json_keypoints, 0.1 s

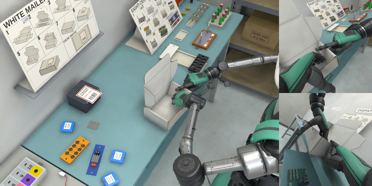R 504 -119 848, 34 46 -82, 50 65 57, 0, tips 30 87 79, 31 146 94, 5 40 64, -10 38 59, -22 38 54. L 458 -28 880, -11 -26 -96, -93 37 1, 90, tips 15 6 125, 20 -99 125, 4 -99 125, -12 -99 121, -27 -96 107. Base. Camera 143 902 2062, 35 -56 -75, -85 -52 -1
{"right": {"points": [462.8, -173.8, 946.9, 498.7, -125.4, 842.7, 508.6, -112.3, 854.1], "thumb": [30.5, 87.3, 79.4], "index": [30.6, 145.8, 94.2], "middle": [5.4, 39.7, 64.2], "ring": [-10.0, 37.8, 58.7], "little": [-22.1, 37.6, 54.4]}, "left": {"points": [471.2, 3.0, 995.2, 407.1, -7.4, 880.4, 508.7, -48.4, 879.6], "thumb": [14.9, 5.5, 124.5], "index": [20.5, -99.0, 124.7], "middle": [4.2, -99.1, 125.4], "ring": [-12.3, -99.5, 121.4], "little": [-26.8, -95.8, 106.5]}, "base": [0.0, 0.0, 0.000]}

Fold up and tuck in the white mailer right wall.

{"right": {"points": [462.4, -170.9, 945.2, 497.8, -123.3, 840.4, 507.7, -110.1, 851.7], "thumb": [31.5, 88.2, 75.4], "index": [33.2, 145.8, 93.1], "middle": [5.4, 39.7, 64.1], "ring": [-10.1, 37.2, 59.3], "little": [-21.3, 37.7, 54.3]}, "left": {"points": [470.3, -6.0, 990.6, 405.9, -16.1, 876.0, 507.4, -57.3, 874.9], "thumb": [14.6, 4.7, 124.6], "index": [21.0, -98.7, 124.8], "middle": [3.7, -98.8, 125.6], "ring": [-12.3, -99.1, 121.3], "little": [-27.5, -99.2, 104.6]}}
